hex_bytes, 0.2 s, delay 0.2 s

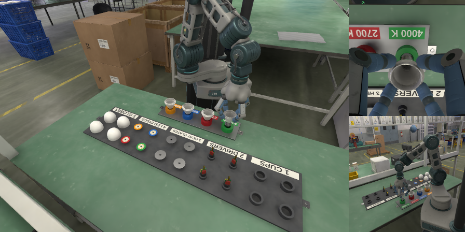R 226 481 557, 0 100 0, 29 0 -96, 51, tips 0 -35 157, 33 0 157, 0 35 157, -36 0 157. Base. Camera 575, -2 66 75, 100 3 0

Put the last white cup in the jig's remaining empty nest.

808809845800800800C51800800800800800800800800800800800800800800800
